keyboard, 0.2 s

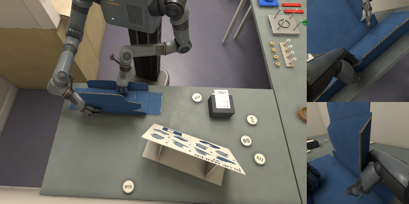R -328 949 419, 65 74 20, 40 -10 -91, 73, tips 19 1 123, 28 92 125, 6 90 124, -16 90 121. L -199 1004 548, -2 100 -3, 20 3 98, 6, tips 17 -39 121, 25 -62 123, 6 -61 123, -14 -61 121. Base. Camera 1020, -1 91 41, 100 1 0

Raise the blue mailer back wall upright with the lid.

R> d7 f16 w5 k1 q3 j3 x6 thumb -2 4 0 middle 0 -4 0 ring 0 -3 0 L> x6 ring 0 3 0
